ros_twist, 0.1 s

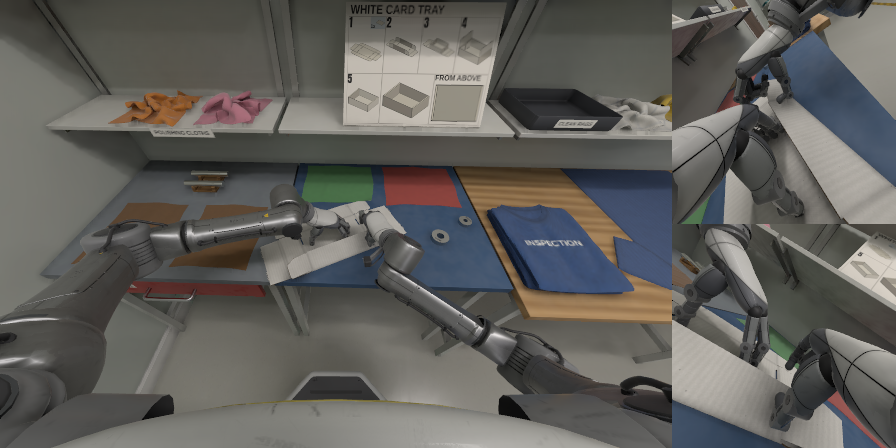R 602 -95 37, 44 14 -89, 85 27 46, 24, tips 16 23 119, 16 81 124, 6 47 80, -11 43 72. L 576 24 17, 2 -2 -100, -29 96 -2, 103, tips 9 7 133, 25 -112 135, 6 -112 135, -11 -113 132. Base. Head 0 50. Camera 124 1 640, 64 0 -76, 0 -100 0

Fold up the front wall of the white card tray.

right_twist: {linear: {x: 0.000, y: 0.000, z: 0.000}, angular: {x: 0.00, y: 0.00, z: 0.00}}
right_gripper: {position: 0.049}
right_thumb: {thumb_x: 0.000, thumb_y: 0.000, thumb_z: 0.000}
right_index: {index_x: 0.000, index_y: 0.000, index_z: 0.000}
right_middle: {middle_x: 0.000, middle_y: 0.000, middle_z: 0.000}
right_ring: {ring_x: 0.000, ring_y: 0.000, ring_z: 0.000}
left_twist: {linear: {x: 0.000, y: 0.000, z: 0.000}, angular: {x: 0.00, y: 0.00, z: 0.00}}
left_gripper: {position: 0.103}
left_thumb: {thumb_x: 0.000, thumb_y: 0.000, thumb_z: 0.000}
left_index: {index_x: 0.000, index_y: 0.000, index_z: 0.000}
left_middle: {middle_x: 0.000, middle_y: 0.000, middle_z: 0.000}
left_ring: {ring_x: 0.000, ring_y: 0.000, ring_z: 0.000}
cmd_vel: {linear: {x: 0.000, y: 0.000}, angular: {z: 0.00}}
head: {pan: 0.00, tilt: 0.00}
